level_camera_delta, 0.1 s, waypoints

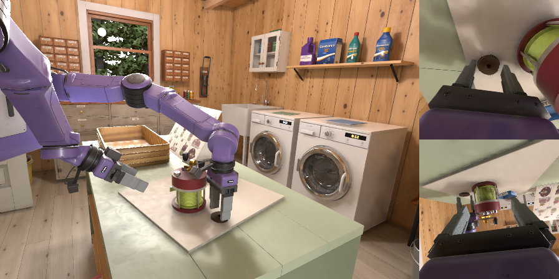R -197 274 629, 70 56 44, -53 0 85, 94. L 43 357 622, 0 100 0, -43 0 90, 57. Base. Camera 394, 1 23 97, 100 -4 0

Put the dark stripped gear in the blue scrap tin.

R500500500 L501512500500500500500 B500500500
